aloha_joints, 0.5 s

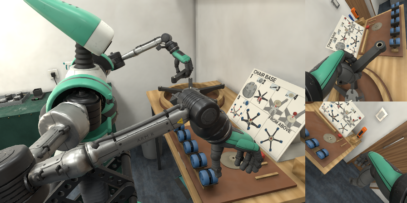R joints 87 111 -67 121 103 -63 -4, 386 -427 264, -1 0 -100, 97 26 -1, 49, tips 15 15 124, 21 79 125, 4 79 125, -13 80 122, -28 81 109. L joints 68 72 -43 99 99 -77 -27, 509 321 253, 1 3 -100, -65 76 1, 24, tips 16 -27 124, 21 -67 125, 4 -66 125, -13 -64 122, -28 -63 109. Torso joints 237. Base. Camera 167 -798 637, 13 90 -41, 98 -18 -9
[1.190, 1.264, -0.746, 1.729, 1.730, -1.342, -0.468, 0.25, 0.016, -0.027, 0.124, 0.021, -0.067, 0.125, 0.004, -0.066, 0.125, -0.013, -0.064, 0.122, -0.028, -0.063, 0.109, 1.522, 1.946, -1.168, 2.111, 1.802, -1.106, -0.078, 0.51, 0.015, 0.015, 0.124, 0.021, 0.079, 0.125, 0.004, 0.079, 0.125, -0.013, 0.080, 0.122, -0.028, 0.081, 0.109, 0.237, 0.000, 0.000, 0.000]

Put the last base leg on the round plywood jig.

[1.099, 1.240, -0.719, 1.364, 1.871, -1.428, -0.992, 0.10, 0.015, -0.050, 0.116, 0.021, -0.055, 0.122, 0.004, -0.059, 0.123, -0.012, -0.061, 0.121, -0.028, -0.064, 0.109, 1.522, 1.946, -1.168, 2.110, 1.801, -1.106, -0.079, 0.52, 0.015, 0.015, 0.124, 0.021, 0.079, 0.125, 0.004, 0.079, 0.125, -0.013, 0.080, 0.122, -0.028, 0.081, 0.109, 0.237, 0.000, 0.000, 0.000]
